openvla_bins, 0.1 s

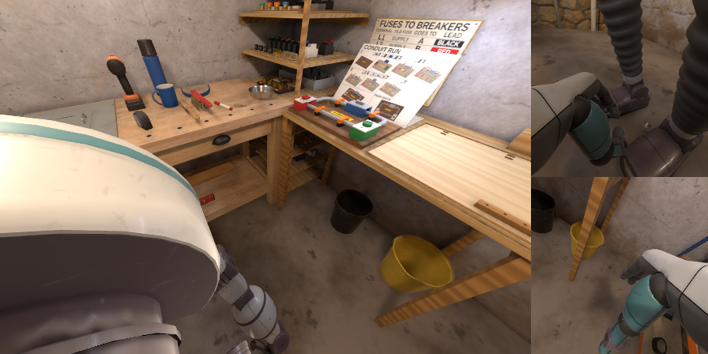R 482 466 236, -11 77 63, 86 -25 45, 119, tips 21 -14 152, 30 130 154, 6 130 155. L -69 875 720, -61 69 38, -30 -65 70, 6, tips 24 -40 134, 27 -77 136, 9 -54 92. Base. Head 60 43. Camera 1247, 0 -73 -68

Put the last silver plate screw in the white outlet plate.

128 128 128 128 128 128 255 128 128 128 128 128 128 128 128 128 122 131 128 129 132 132 12 128 128 128 128 128 128 128 128 128 128 128 128 128 128
